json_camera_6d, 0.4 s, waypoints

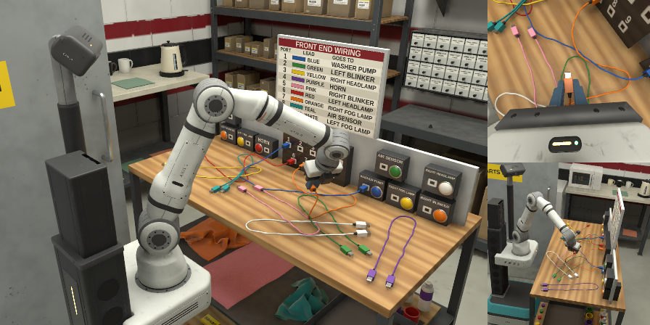R 221 71 1425, -18 54 82, 95 -13 29, 17. Base. Camera 748, 0 -91 -41
{"arm": {"position": [0.221, 0.071, 1.425], "rotation": [-0.270, -0.829, 0.490, 0.946, -0.134, 0.294], "gripper": 0.017}, "base": [0.000, 0.000, 0.000]}

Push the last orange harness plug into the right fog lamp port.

{"arm": {"position": [0.309, 0.077, 1.413], "rotation": [0.091, -0.848, 0.522, 0.994, 0.045, -0.102], "gripper": 0.000}, "base": [0.000, 0.000, 0.000]}
